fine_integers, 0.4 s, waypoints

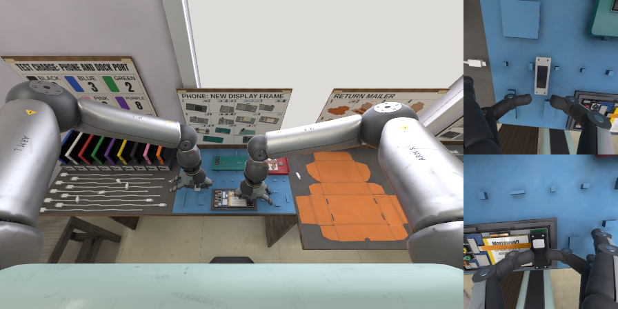R 416 -76 20, 0 0 -100, -1 -100 0, 16, tips 0 -19 128, 23 86 141, 0 15 130, -23 85 141. L 461 149 26, 0 5 -100, 0 -100 -5, 26, tips 0 23 129, 23 -102 129, 0 -21 131, -23 -103 129. Base. Head 0 54. Camera 129 0 725, 59 0 -81, 0 -100 0
41635,-7640,1969,-31391,100,72,1576,0,-1871,12826,2303,8585,14112,0,1475,13022,-2303,8459,14123,46087,14911,2619,-30926,53,-54,2620,0,2282,12942,2303,-10217,12928,0,-2107,13076,-2303,-10316,12870,0,0,0,-5,9410

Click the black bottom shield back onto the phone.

41687,-7621,1245,-31390,100,74,110,0,-1661,12787,2303,8549,14132,0,1076,12865,-2303,8468,14114,46098,14887,2619,-30926,53,-54,2698,0,2270,12947,2303,-10197,12961,0,-2126,13113,-2303,-10329,12882,3,-70,-4,23,9405
